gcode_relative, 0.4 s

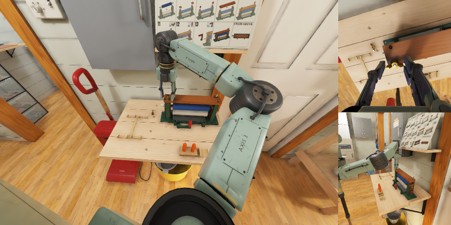R 695 218 193, 0 0 -100, 4 -100 0, 47. Base. Head 21 43. Camera 233 30 539, 68 26 -69, 36 -93 0

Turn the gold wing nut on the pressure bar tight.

G91 G1 X0.0 Y0.0 Z0.2 A0.1 B0.0 C44.3 S47.1
